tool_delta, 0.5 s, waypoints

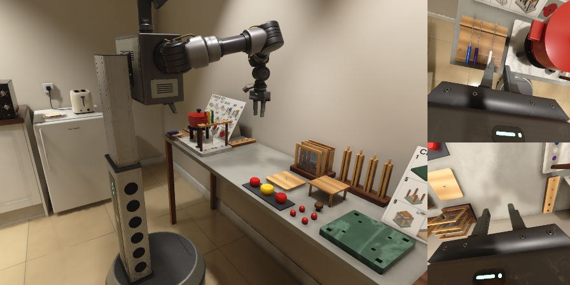R 238 316 1346, 1 100 0, -57 1 82, 40. L -261 385 1712, 37 90 22, 53 -1 -85, 21. Base. Camera 587, 0 33 94, 100 0 0

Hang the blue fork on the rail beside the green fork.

R500500499500500500500 L417422514500532501500 B500500500
